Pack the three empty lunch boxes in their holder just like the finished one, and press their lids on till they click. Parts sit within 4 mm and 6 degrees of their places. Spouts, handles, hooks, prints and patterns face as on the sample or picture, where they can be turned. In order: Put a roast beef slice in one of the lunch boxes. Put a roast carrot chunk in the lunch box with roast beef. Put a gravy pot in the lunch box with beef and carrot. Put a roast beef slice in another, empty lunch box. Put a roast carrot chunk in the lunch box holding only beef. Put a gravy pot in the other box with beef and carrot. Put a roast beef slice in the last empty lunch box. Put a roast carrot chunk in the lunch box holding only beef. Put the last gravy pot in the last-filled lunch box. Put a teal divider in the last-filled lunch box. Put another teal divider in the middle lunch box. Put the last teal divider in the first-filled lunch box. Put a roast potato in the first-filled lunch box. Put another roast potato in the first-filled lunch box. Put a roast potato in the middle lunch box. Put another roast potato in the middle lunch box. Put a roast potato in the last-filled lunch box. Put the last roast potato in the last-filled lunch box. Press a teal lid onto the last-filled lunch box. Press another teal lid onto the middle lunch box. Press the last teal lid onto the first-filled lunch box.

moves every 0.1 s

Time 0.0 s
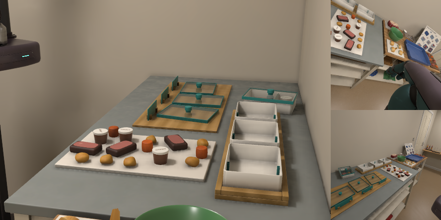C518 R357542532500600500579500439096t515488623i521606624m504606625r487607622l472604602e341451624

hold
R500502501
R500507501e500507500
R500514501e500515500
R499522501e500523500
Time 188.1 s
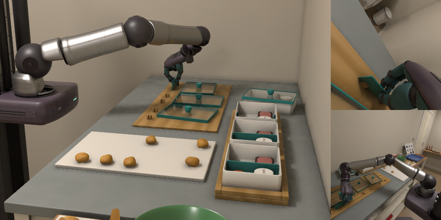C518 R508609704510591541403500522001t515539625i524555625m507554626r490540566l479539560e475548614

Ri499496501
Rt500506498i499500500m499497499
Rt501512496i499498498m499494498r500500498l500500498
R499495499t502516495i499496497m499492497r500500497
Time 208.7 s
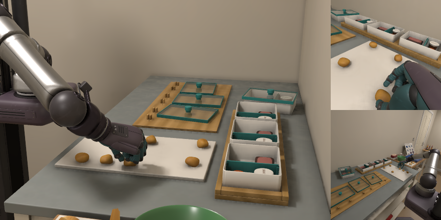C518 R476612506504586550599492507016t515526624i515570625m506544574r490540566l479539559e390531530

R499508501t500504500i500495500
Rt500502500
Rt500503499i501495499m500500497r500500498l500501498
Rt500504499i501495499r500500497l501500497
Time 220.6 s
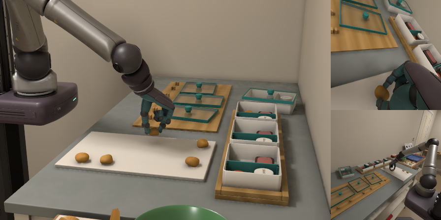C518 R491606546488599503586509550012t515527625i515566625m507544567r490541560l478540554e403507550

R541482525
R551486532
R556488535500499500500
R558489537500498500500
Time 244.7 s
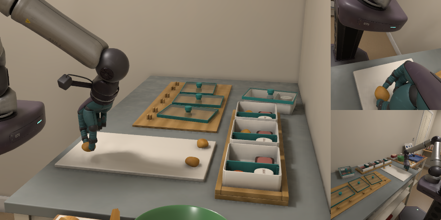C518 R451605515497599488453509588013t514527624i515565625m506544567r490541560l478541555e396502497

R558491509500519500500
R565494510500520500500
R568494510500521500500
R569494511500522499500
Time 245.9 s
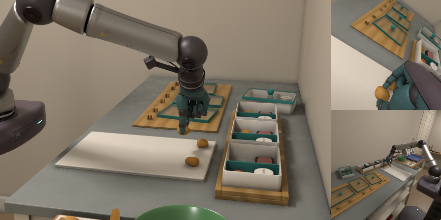C518 R512599527489599494529509595012t514527624i515564625m506544567r490541560l478541555e428517501

R547494518500524499500
R547494518500524499500t502506499i501496499
R547496518500524499500
R547496518500525499500
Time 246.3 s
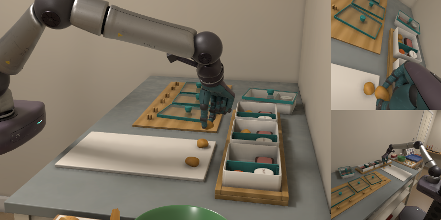C518 R528597533488599498554509584012t515527624i515565625m506544567r490541560l478541555e436521507

R547497518500525499500
R547498517500524499500
R545499516500523499500
R542499516500522499500
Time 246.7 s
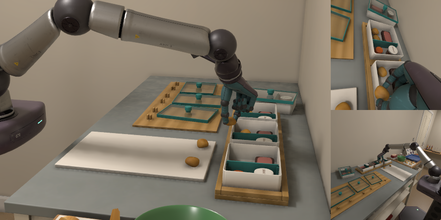C518 R544597539488599501575508565012t516527624i515565625m506544567r490541560l478541555e444525516

R535502513500519499500
R527506510499514500500
R517514506499509500500
R509521503500505500500
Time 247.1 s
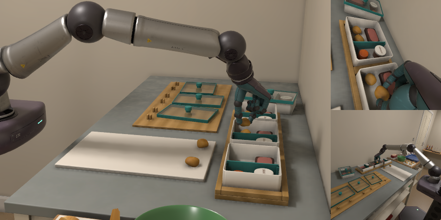C518 R553600543488599503585509552012t516527624i515565625m506544567r490541560l478541555e450531523

R503525501
R500523500500501499500
R499518500
hold
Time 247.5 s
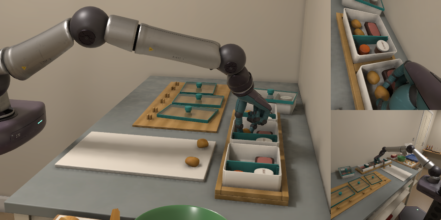C518 R554607543488599503585509551012t516527624i515565625m506544567r490541560l478541555e452534523

hold
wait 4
R498498499
R498498498
hold
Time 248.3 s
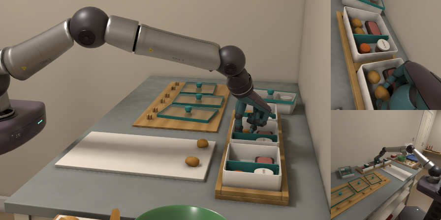C518 R554608543489599503585508551012t516527624i515565625m506544567r490541560l478541555e452534522

hold
hold
R499503500
R499507501
R499509501
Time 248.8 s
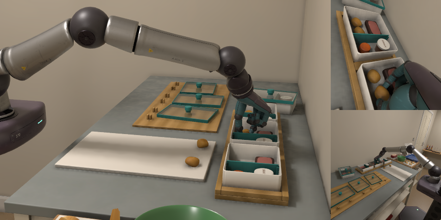C518 R554609543489599503585508551012t516527624i515565625m506544567r490541560l478541555e452534522

R499509501t500504499i500496499
R499506500t500501500i500499500
Rt500499500i500501500
Rt500497500i500503500
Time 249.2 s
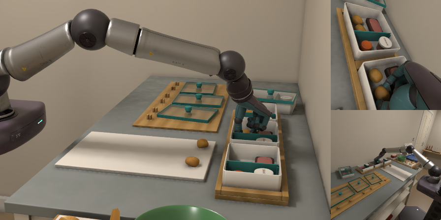C518 R554611543489599503585508551013t515526625i515566625m506544567r490541560l478541555e452535522

Rt500497500i500504500
R498500499
Rt500499500m500500502r500500501l500500501
Rm500500503r500500502l500500502
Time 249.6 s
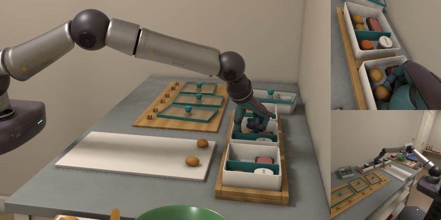C518 R554611543489599503585508551018t515523625i515570626m506544567r490541560l478541555e452535522

Rm500500505l501499503
Rm500500502r500500502l501499503
R499497500m500500502r500500502l501499503
R500488500m500500502r500500502
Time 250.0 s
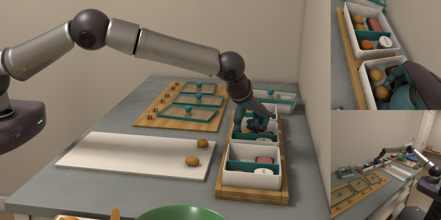C518 R554611543489599503585508551018t515523624i515570626m506543571r490541563l479540558e452535522

R502478501r500500502
R503470501500499500500m500500502
R503468501t500497500i500503500r500499501
R501470500501501501500r500499501
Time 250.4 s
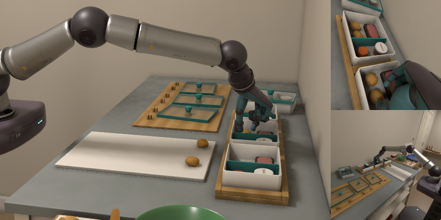C518 R555603543488599503585508552019t515523624i515571626m506543573r490541565l479539560e452534524

R498474498501503501500
R492479494502508500500
R487485489503512500500
R482490484505517500500
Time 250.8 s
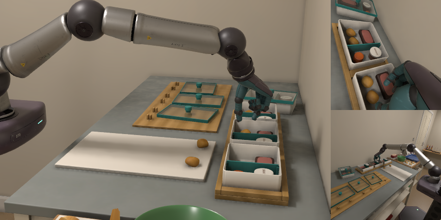C518 R554596542488599505589508546022t515521624i515573626m506543574r490540566l479539560e449528523

R480495481506521500500
R478498479507523499500
R477500479507524499500
R476500479506523498500
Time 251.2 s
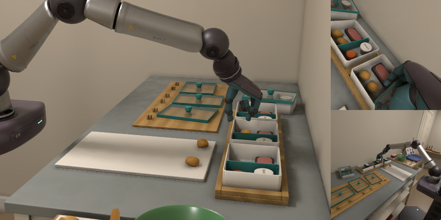C518 R547595536492598515597505522023t515521624i515573626m506543574r490540566l479539560e440518520

R477500480506523498500
R476500479506523498500
R476500479506524498500
R476500479506524497500
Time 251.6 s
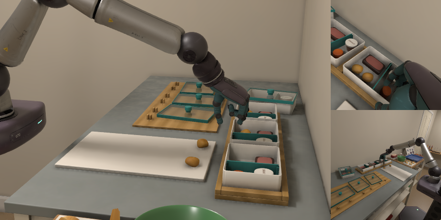C518 R541595530498597523600502499023t515521624i515573626m506543574r490540566l479539560e432509520

R476500480505523496500
R476500480505523496500
R476500480505523496500
R476500480505523496500
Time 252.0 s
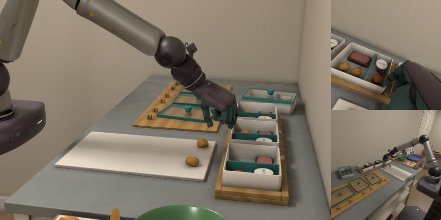C518 R532595523511595529595498469023t515521624i515573626m506543574r490540566l479539560e424502523

R475500480504523495500
R475500480504523495500
R475500480503524495500
R476501481503524495500
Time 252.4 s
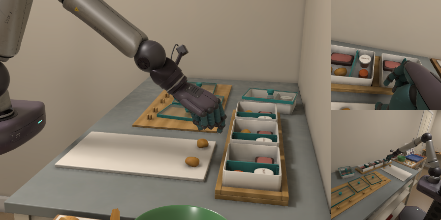C518 R525596516524593529583496444023t515521624i515573626m506543574r490540566l479539560e419497530

R476501482503523494500
R476501482502522494500
R477503482502521494500
R481508485501518495500
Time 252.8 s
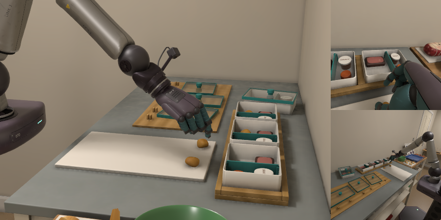C518 R518596510537590523565492424023t515521624i515573626m506543574r490540566l479539560e417494540

R485515488501515496500
R490520492500510498500
R494520495
R497514498
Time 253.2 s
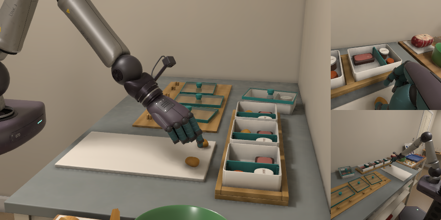C518 R514601507543588519554491416023t515521624i515573626m506543574r490540566l479539560e420496545

R498507499
hold
hold
hold
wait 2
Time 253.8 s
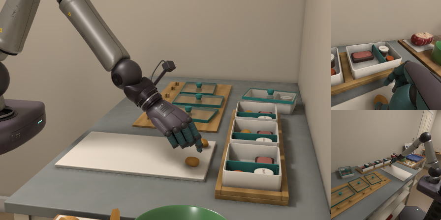C518 R514604507543588518553491416023t515521624i515573626m506543574r490540566l479539560e422496544

R499507500500501500500
R499514499501501500500
R499520499
R499521499t500506500i500495500
